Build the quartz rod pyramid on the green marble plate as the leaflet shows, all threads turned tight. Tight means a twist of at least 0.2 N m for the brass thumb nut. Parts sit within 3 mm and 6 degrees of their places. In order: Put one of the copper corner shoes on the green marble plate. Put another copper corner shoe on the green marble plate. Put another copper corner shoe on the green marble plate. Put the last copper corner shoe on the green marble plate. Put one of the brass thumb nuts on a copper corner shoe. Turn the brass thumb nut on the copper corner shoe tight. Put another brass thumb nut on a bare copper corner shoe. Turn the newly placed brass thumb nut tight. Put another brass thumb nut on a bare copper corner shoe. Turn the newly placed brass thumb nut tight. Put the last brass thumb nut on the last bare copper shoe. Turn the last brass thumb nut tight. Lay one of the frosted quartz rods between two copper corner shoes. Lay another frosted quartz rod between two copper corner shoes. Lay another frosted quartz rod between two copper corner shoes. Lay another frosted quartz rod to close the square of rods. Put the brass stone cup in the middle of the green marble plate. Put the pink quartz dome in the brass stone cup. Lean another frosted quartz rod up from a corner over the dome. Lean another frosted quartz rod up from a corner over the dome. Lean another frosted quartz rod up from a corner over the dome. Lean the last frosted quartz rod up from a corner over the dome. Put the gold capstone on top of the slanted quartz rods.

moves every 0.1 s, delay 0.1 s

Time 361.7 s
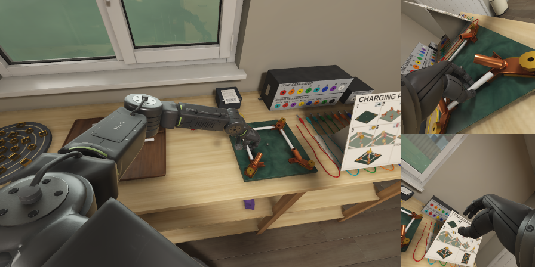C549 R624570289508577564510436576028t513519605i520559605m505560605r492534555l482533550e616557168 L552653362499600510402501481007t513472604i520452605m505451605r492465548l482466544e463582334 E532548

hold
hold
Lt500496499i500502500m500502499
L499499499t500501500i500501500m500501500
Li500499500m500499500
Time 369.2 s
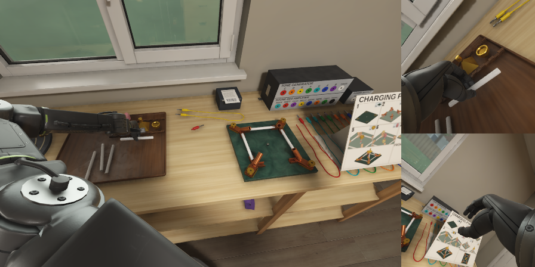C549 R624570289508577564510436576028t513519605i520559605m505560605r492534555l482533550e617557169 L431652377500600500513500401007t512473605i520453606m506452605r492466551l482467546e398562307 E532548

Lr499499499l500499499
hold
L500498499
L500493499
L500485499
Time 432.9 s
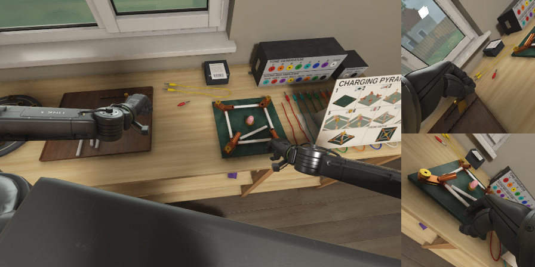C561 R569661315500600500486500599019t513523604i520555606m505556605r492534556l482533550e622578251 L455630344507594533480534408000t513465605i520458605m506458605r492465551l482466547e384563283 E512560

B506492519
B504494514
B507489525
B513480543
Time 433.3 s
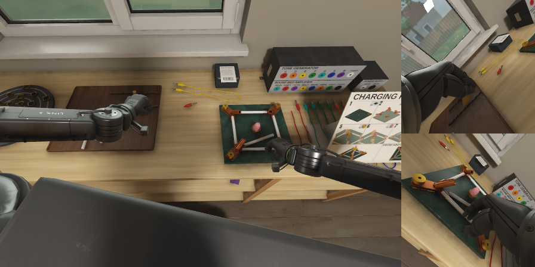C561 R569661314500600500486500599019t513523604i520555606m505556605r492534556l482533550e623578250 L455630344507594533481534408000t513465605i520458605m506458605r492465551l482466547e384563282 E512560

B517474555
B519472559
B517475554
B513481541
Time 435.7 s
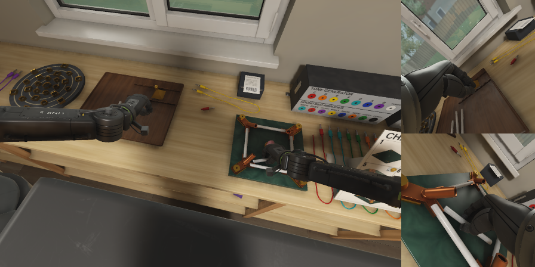C561 R568671314500600500487500599009t513527605i520548606m505549606r492534556l482533550e620584252 L455630344507594533481534408000t513465605i520458605m506458605r492465551l482466547e384563283 E512560

R500496498m500498498
R500491498t501509498m500497499l501500498
R500484499i499495498m500496499r500500498l500500498
R500479499
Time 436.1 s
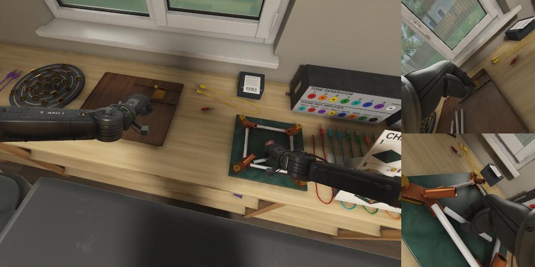C561 R568670314500600500487500599008t512529604i520548606m505550605r492534553l483533548e621583251 L455630344507594533481534408000t513465605i520458605m506458605r492465551l482466547e384563283 E512560

R500483499
R500489499t502508497r500500498l500500498
hold
hold
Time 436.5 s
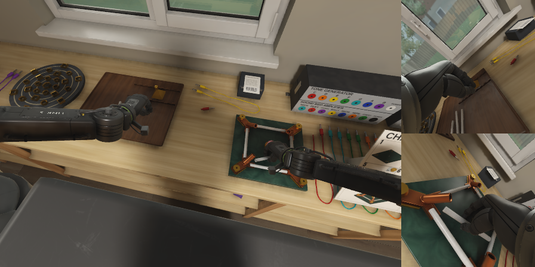C561 R568665314500600500487500599008t512528605i520548606m506550605r492534552l482533546e622581251 L455630344507594533481534408000t513465605i520458605m506458605r492465551l482466547e384563283 E512560

R500499499r500501498l500501499
hold
R500499498
R502494498500500501500
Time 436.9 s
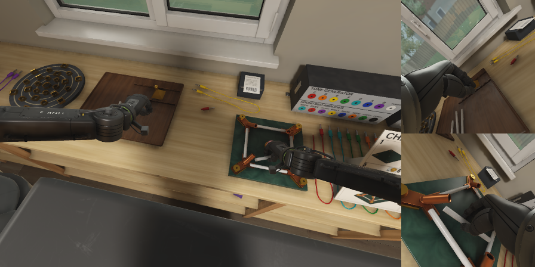C561 R568665314500600500487500599008t513528604i520548606m506549605r492534549l482534544e622581250 L455630344507594533481534408000t513465605i520458605m506458605r492465551l482466547e384563283 E512560

R505487497500500503500
R511479494499499507500r500501499l500501499e511479489
R518473490498499511500
R526466485496498516500
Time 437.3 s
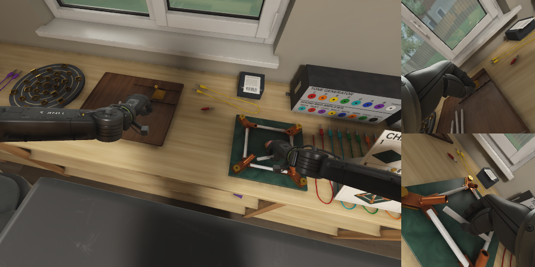C561 R570661313496600499486500599008t513528604i520548606m506549605r492535548l482534544e623579249 L455630344507594533481534408000t513465605i520458605m506458605r492465551l482466547e384563283 E512560

R532463481495498520500
R532464482496498520500
R529468484497499518500
R526473487497500516500
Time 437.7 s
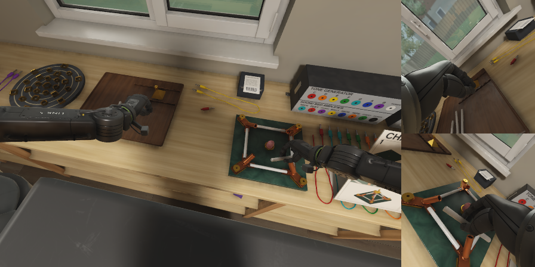C561 R579651308477597494484503599008t513528604i520548606m506549605r492535548l482535543e629567239 L455630344507594533480534408000t513465605i520458605m506458605r492465551l482466547e384563283 E512560

R525476488497500514500
R525477488498500514500
R526476487498500515500
R528475484498499516500
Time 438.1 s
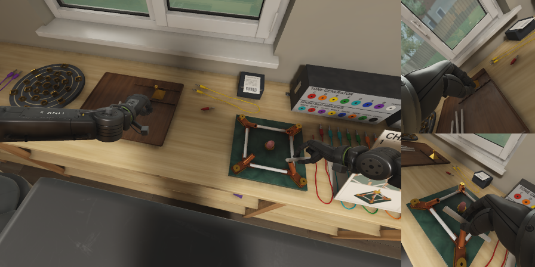C561 R587644304463592490483504598008t513528604i520548606m506549605r492535548l482535543e631558232 L455631344507594533481534408000t513465605i520458605m506458605r492465551l482466547e384563283 E512560

R533471481497499519500
R536468479497498521500t503508498m499496498
R536468479497498522500
R534471480498498520500
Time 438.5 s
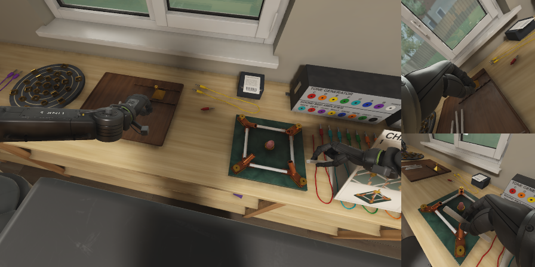C561 R596635298446583486482504598008t513528604i520548606m505549605r492535548l482535543e631558221 L455630344507594533481534408000t513465605i520458605m506458605r492465551l482466547e384563283 E512560

R529477483499499517500
R523483486499499512500
R517490490499500508500
R511495493
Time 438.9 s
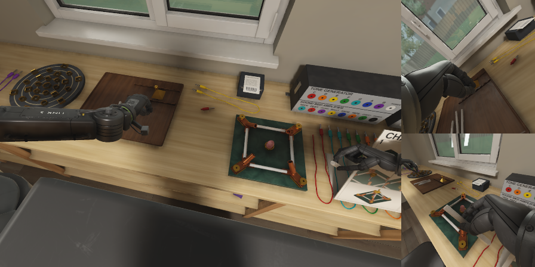C561 R605628293432572484480502598008t514528604i520548606m505548605r492535548l482535543e631558215 L455630344507594533480534408000t513465605i520458605m506458605r492465551l482466547e384563283 E512560

hold
R502499497t501509498m500498499
hold
hold
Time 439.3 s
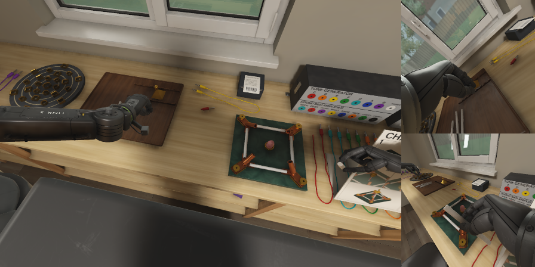C561 R607627292431571484480502598008t514528605i520548606m505549605r492535548l482535543e631558215 L455630344507594533481534408000t513465605i520458605m506458605r492465551l482466547e384563283 E512560

hold
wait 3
R498499500
hold
hold
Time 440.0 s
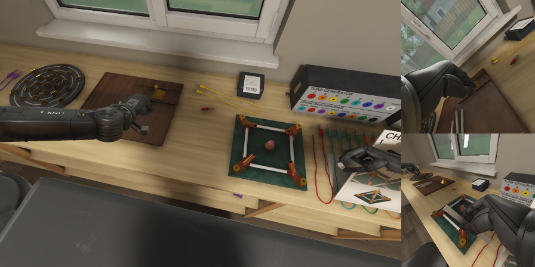C561 R607627292431571484480502598008t514528605i520548606m505549605r492535548l482535543e631558215 L455630344507594533481534408000t513465605i520458605m506458605r492465551l482466547e384563283 E512560

Rt500509498
hold
hold
hold
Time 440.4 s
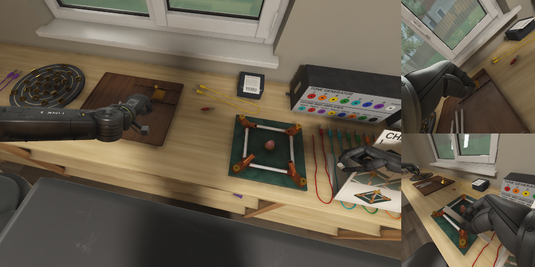C561 R607627292431571484480502598008t513528605i520548606m505549605r492535548l482535543e631558215 L455630344507594533481534408000t513465605i520458605m506458605r492465551l482466547e384563283 E512560

B498500507
B495500523
R499499498 B491500541
B488500552
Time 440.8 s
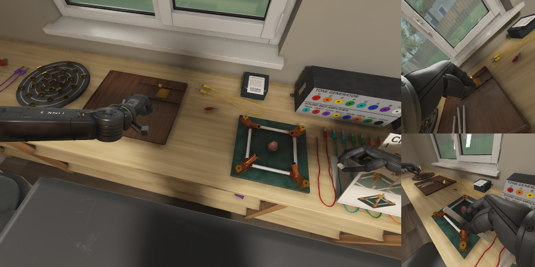C561 R606627292431570484480502598008t513528605i520548606m505549605r492535548l482535543e630558213 L455630344507594533480534408000t513465605i520458605m506458605r492465551l482466547e385563285 E512560

B488500551
B491500540
B495500522
B497500514
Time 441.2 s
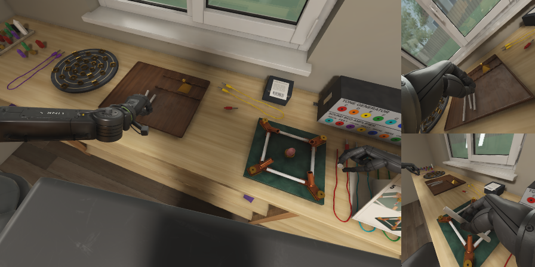C561 R607627292431571484480502598007t513529605i520548606m505549605r492535548l482535543e631558215 L455630344507594533481534408000t513465605i520458605m506458605r492465551l482466547e386563285 E512560

B496500523
B492501541
B490501551
B490501550
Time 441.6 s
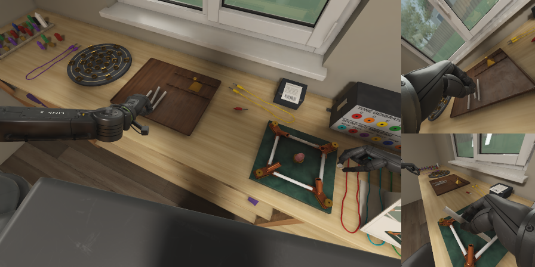C561 R606628291431570484480503598007t512529605i520548606m505549605r492535548l482535543e630558212 L455631344507594533480534408000t513465605i520458605m506458605r492465551l482466547e385563285 E512560

B493501538
B496501519
Rt502509497
hold
